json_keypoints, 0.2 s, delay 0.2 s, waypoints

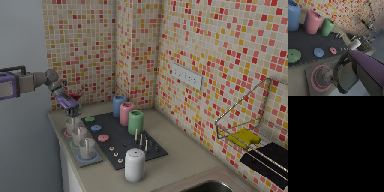R 627 -81 95, 0 0 -100, 28 -96 0, 0, tips 18 38 104, 20 55 103, 7 32 72, -8 29 66, -17 31 58. Base. Camera -36 -1105 746, 70 59 -40, 66 -75 5
{"arm": {"points": [627.2, -80.4, 214.8, 624.4, -71.0, 94.8, 630.0, -90.2, 94.8], "thumb": [18.0, 37.7, 103.7], "index": [20.0, 55.5, 103.5], "middle": [6.8, 32.4, 72.3], "ring": [-8.0, 28.8, 65.9], "little": [-17.0, 31.3, 58.1]}, "base": [0.0, 0.0, 0.000]}

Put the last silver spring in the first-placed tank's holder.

{"arm": {"points": [627.3, -80.5, 213.1, 624.6, -71.1, 93.1, 630.1, -90.4, 93.1], "thumb": [18.1, 39.9, 101.8], "index": [20.0, 51.9, 101.0], "middle": [6.8, 32.4, 72.1], "ring": [-8.2, 28.9, 64.1], "little": [-16.4, 31.3, 59.0]}, "base": [0.3, 0.2, 0.000]}
